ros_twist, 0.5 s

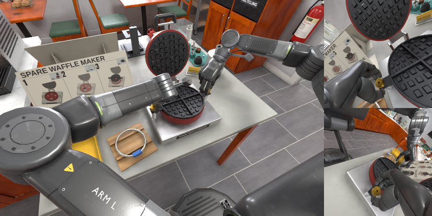R 530 -144 901, 0 -1 -100, -37 93 -1, 31, tips 16 24 124, 24 70 126, 6 70 125, -10 41 58, -21 41 52. L 529 132 901, -1 1 -100, -100 -8 1, 32, tips 15 -23 124, 24 -70 125, 6 -70 125, -10 -42 57, -22 -41 52. Base. Camera 133 266 1394, 59 -25 -77, -39 -92 0

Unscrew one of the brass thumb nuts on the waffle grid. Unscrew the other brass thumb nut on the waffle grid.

right_twist: {linear: {x: 0.000, y: 0.000, z: 0.000}, angular: {x: 0.00, y: -0.01, z: -1.49}}
right_gripper: {position: 0.033}
right_thumb: {thumb_x: -0.002, thumb_y: -0.002, thumb_z: 0.000}
right_index: {index_x: -0.002, index_y: 0.000, index_z: 0.000}
right_middle: {middle_x: 0.000, middle_y: 0.000, middle_z: 0.000}
right_ring: {ring_x: 0.000, ring_y: 0.000, ring_z: 0.011}
right_little: {little_x: 0.000, little_y: 0.000, little_z: 0.008}
left_twist: {linear: {x: 0.001, y: -0.001, z: 0.000}, angular: {x: 0.00, y: 0.00, z: -1.49}}
left_gripper: {position: 0.033}
left_thumb: {thumb_x: 0.000, thumb_y: 0.000, thumb_z: 0.000}
left_index: {index_x: -0.002, index_y: -0.001, index_z: 0.000}
left_middle: {middle_x: 0.000, middle_y: -0.002, middle_z: 0.000}
left_ring: {ring_x: 0.000, ring_y: 0.001, ring_z: 0.010}
left_little: {little_x: 0.002, little_y: 0.002, little_z: 0.010}
cmd_vel: {linear: {x: 0.000, y: 0.000}, angular: {z: 0.000}}
